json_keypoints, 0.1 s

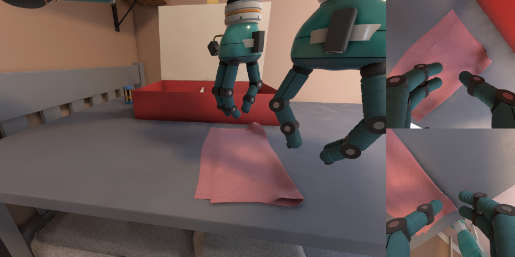R 399 -110 869, -1 1 -100, -60 -80 0, 22, tips 0 -20 146, 12 19 147, -12 19 147. L 538 -34 874, 2 -6 -100, 66 -75 6, 22, tips 0 20 146, 12 -19 147, -12 -19 147. Base. Head 8 22. Camera 190 13 965, 92 13 -37, 14 -99 0
{"right": {"points": [400.2, -110.4, 989.5, 411.5, -92.9, 869.5, 386.5, -126.3, 869.5], "thumb": [0.0, -19.9, 145.6], "index": [11.5, 19.0, 146.9], "middle": [-11.5, 18.9, 146.7]}, "left": {"points": [536.1, -26.0, 993.9, 551.9, -49.6, 875.4, 523.9, -18.1, 872.9], "thumb": [0.0, 20.3, 145.5], "index": [11.5, -18.9, 146.9], "middle": [-11.5, -19.1, 146.5]}, "base": [0.0, 0.0, 0.000], "head": [0.138, 0.384]}

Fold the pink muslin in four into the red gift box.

{"right": {"points": [408.0, -110.4, 989.4, 422.4, -91.3, 869.7, 391.1, -123.3, 869.2], "thumb": [0.0, -21.7, 145.6], "index": [11.5, 20.8, 146.9], "middle": [-11.5, 20.7, 146.7]}, "left": {"points": [530.7, -15.7, 993.9, 548.3, -38.8, 875.2, 514.4, -8.5, 873.0], "thumb": [0.0, 22.0, 145.5], "index": [11.5, -20.1, 146.8], "middle": [-11.5, -20.3, 146.5]}, "base": [0.0, -0.1, 0.000]}
